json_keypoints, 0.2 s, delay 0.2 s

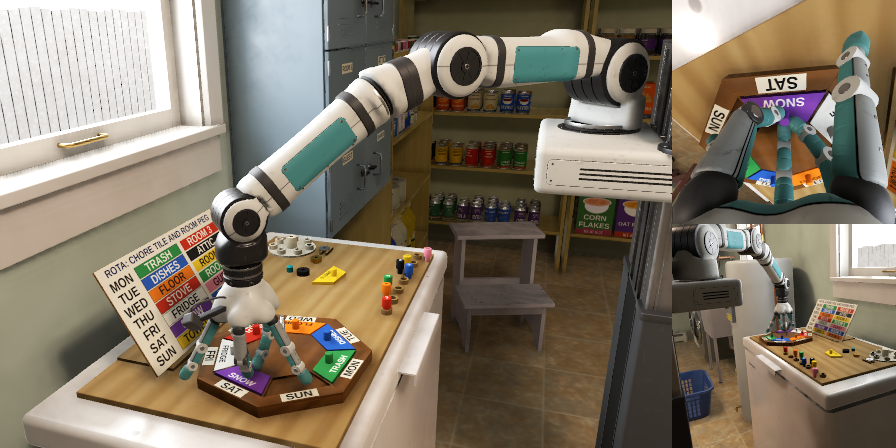R 567 499 52, 0 0 -100, 25 -97 0, 8, tips 0 -12 146, 95 -31 143, 7 10 147, -7 9 147, -95 -31 143. Base. Camera 162 1226 568, 31 -89 -32, -94 -33 -1
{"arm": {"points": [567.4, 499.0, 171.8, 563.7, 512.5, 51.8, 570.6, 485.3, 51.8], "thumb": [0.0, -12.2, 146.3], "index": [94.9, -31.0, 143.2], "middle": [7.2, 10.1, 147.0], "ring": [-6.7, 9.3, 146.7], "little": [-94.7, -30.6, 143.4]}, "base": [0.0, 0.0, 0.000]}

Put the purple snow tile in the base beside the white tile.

{"arm": {"points": [567.4, 498.9, 171.5, 563.1, 513.8, 51.5, 570.8, 483.6, 51.6], "thumb": [0.0, -14.2, 145.9], "index": [95.9, -31.0, 143.2], "middle": [7.3, 11.1, 147.0], "ring": [-8.4, 10.7, 147.1], "little": [-95.7, -30.6, 143.4]}}
